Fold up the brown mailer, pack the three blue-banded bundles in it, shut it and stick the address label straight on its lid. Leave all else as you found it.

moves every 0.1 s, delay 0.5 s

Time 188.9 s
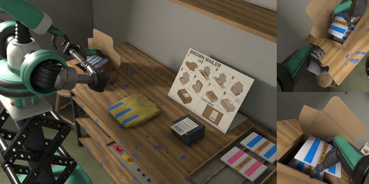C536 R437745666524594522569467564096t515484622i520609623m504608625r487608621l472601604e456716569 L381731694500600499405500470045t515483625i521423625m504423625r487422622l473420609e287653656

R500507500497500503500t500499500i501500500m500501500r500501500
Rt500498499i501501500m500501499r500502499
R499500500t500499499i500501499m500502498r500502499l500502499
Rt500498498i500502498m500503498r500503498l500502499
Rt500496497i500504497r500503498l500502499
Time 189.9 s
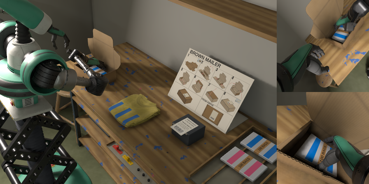C536 R437763666511599511572484567096t514483621i520608623m504611623r487611620l472603603e453720568 L381731694500600499405500470045t515483625i521423625m504423625r487422622l473420609e287653656

R500496499502500498500t500510502i500488503m500492503r500487503l500491506
R500490499506500494500t500501501i500489502m500491502r500483503l500487508
R499478499508500492500t500492499i500497500m500495501r500483502l500486507
R499465499506500493500t500488498i500518495m500511498r500509499l500504497
R501457493502500497500t500489497i501522495m500515497r500514498l499513492e510486502
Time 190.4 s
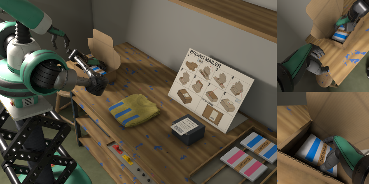C536 R437763666511599511572484567096t515488621i521602625m504607623r487612618l472609599e453720568 L381731694500600499405500470045t515483625i521423625m504423625r487422622l473420609e287653656

R502456484497500502500t500494498r500514497e514485498
R509465471494500506500t500499500i500503499m500502500r500504499l500505497e519489486
R522479458493500508500t500496497i500505497m500505497r500507497l500505497e524496469
R534491448493500508500t499493496i500507495m500507495r500508495l500506495e529499453
R541498444493500507500t498494496l500506495e528499445
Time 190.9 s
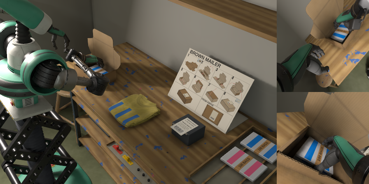C536 R437755666520596519570473566094t515488622i521596625m504600625r487597621l473596606e454719568 L381731694500600499405500470045t515483625i521423625m504423625r487422622l473420609e287653656

R542499444493500507500t499496498e525497441
R542499444493500507500t501499499e520494439
R542499444493500506500e515491437
R542499444495500505500l499502498e510487435
R542500444496501503500e505484432
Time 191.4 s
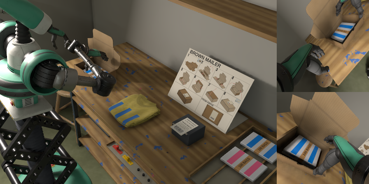C536 R443741650512599512572483567096t515480618i521614619m504615620r487615617l472613596e465715557 L381732695500600499405500470045t515483625i521423625m504423625r487422622l473420609e287653656

R542500444e499480431
R542499444e493476431
R541499444500501500500e487471432
R541499444500502500500e482465437
R541499445
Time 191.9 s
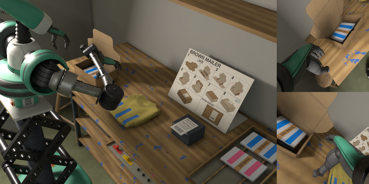C536 R463740622501600502573498568096t516476616i521617617m504618618r487618614l473613596e474712526 L381731694500600499405500470045t515483625i521423625m504423625r487422622l473420609e287653656

R542499444
R542500444499501500500
R533499455
R518499476500501500500
hold
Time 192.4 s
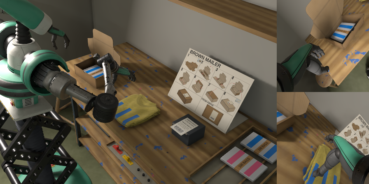C536 R484740594500600501574499567096t516476616i521617617m504618618r487618614l472612596e470699492 L381731694500600499405500470045t515483625i521423625m504423625r487422622l473420609e287653656

hold
hold
hold
B500497500
B500492500
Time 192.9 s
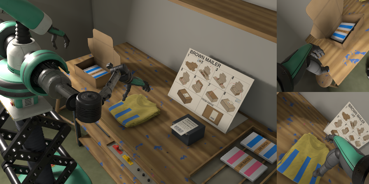C536 R500739571500600500575500566096t516476616i521617617m504618618r487618614l472612596e458682474 L381731694500600499405500470045t515483625i521423625m504423625r487422622l473420609e287653656

B501485500
B501478500
B502471500
B502465500
B502460499
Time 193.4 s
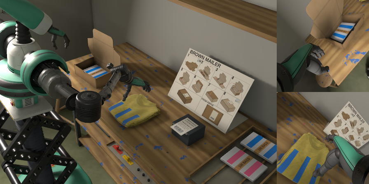C536 R500739571500600500575500566096t516476616i521617617m504618618r487618614l472613596e458682473 L381731694500600499405500470045t515483625i521423625m504423625r487422622l473420609e287653656

B502455499
B503451499
B503446500
B503442500
B503438500
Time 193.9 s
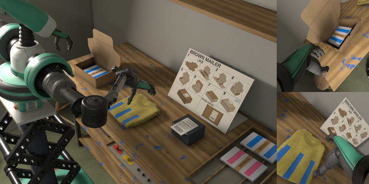C536 R508739562500600500575500566096t516476616i521617617m504618618r487618614l472613596e466682465 L389732686500600499405500470045t515483625i521423625m504423625r487422622l473420609e294653647

B503435499
B503433499
B504431499
B504430500
B504430499
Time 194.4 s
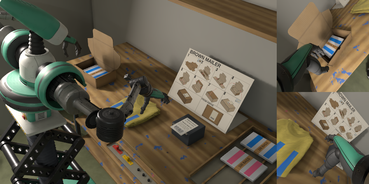C536 R524739543500600500575500566096t516476616i521617617m504618618r487618614l472613596e482682445 L405732667500600499405500470045t515483625i521423625m504423625r487422622l473420609e311653628

B503430499
B503431499
B503433500
B504435500
B504438499
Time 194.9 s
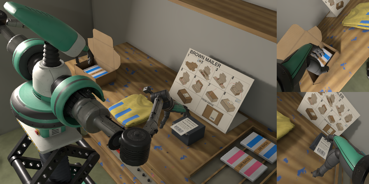C536 R546739517500600500576500565096t516476616i521617617m504618618r487618614l472613596e504682420 L428731641500600499405500470045t515483625i521423625m504423625r487422622l473420609e333653603

B503441499
B503445499
B502448500
B502453500
B502459500
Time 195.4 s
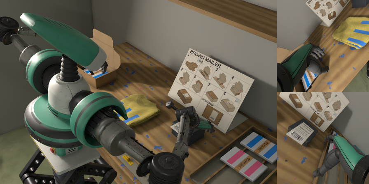C536 R568739491500600500576500565096t516476616i521617617m504618618r487618614l472613596e526682393 L450731614500600499404500470045t515483625i521423625m504423625r487422622l473420609e355653577

B502465500
B502471500
B501477500
B501484499
B500490499
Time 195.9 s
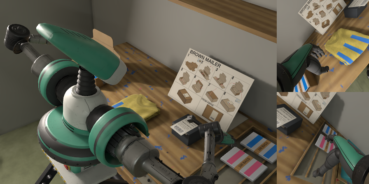C536 R586739469500600500576500565096t516476616i521617617m504618618r487618614l472614596e543682372 L468731594500600499404500471045t515483625i521423625m504423625r487422622l473420609e373653556

hold
hold
hold
hold
hold
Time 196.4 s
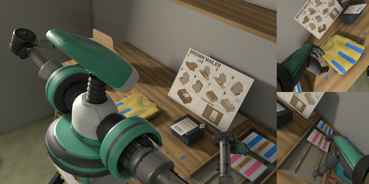C536 R595739459500600500576500565096t516476616i521617617m504618618r487618614l472614595e552682362 L477731583500600499404500471045t515483625i521423625m504423625r487422622l473420609e382653546

R518501515
R535503531
R546504542
R547504543
R546503542
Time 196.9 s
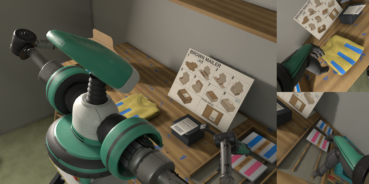C536 R596739458500600500576500565096t516476616i521617617m504618618r487618614l472614595e553682361 L477732583500600499404500471045t515483625i521423625m504423625r487422622l473420609e383653545

R545503541500500499500
R545503541e518513555
R546504541
R544508538
R540514535500500499500
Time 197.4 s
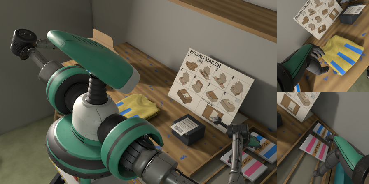C536 R611741472499600500576501565096t516476616i521617617m504618618r487618614l472614595e563696376 L478732583500600499404500471045t515483625i521423625m504423625r487422622l473420609e383653545

R536519532
R532520529
R521514518
R509506508
R503500500
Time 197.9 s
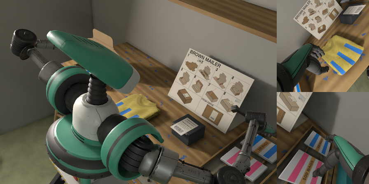C536 R634743492499600500576501565096t516476616i521617617m504618618r487618614l472614595e572703404 L478731583500600499404500471045t515483625i521423625m504423625r487422622l473420609e383653545

hold
hold
hold
R503513502500500499500
R506525504
